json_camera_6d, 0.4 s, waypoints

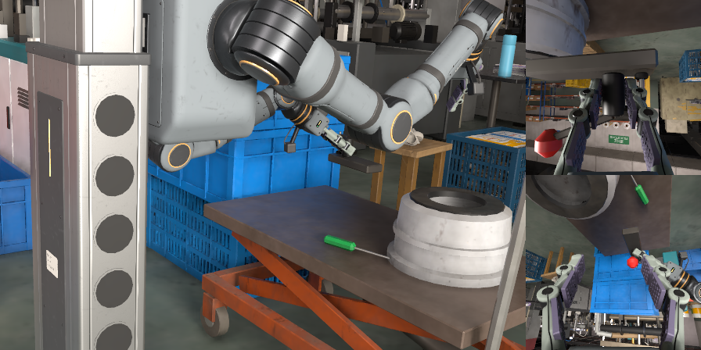R 373 -154 1438, -18 62 76, -97 3 -25, 70. L 209 -72 1706, 73 52 45, -39 -23 89, 27. Camera 594, 6 -97 -25
{"right": {"position": [0.373, -0.154, 1.438], "rotation": [0.182, 0.780, -0.598, -0.967, 0.030, -0.255], "gripper": 0.070}, "left": {"position": [0.209, -0.072, 1.706], "rotation": [-0.568, 0.823, -0.031, -0.385, -0.232, 0.893], "gripper": 0.027}}

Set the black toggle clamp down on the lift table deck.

{"right": {"position": [0.373, -0.155, 1.438], "rotation": [0.182, 0.780, -0.598, -0.967, 0.031, -0.255], "gripper": 0.070}, "left": {"position": [0.125, -0.037, 1.775], "rotation": [-0.511, 0.849, -0.136, -0.581, -0.225, 0.782], "gripper": 0.000}}
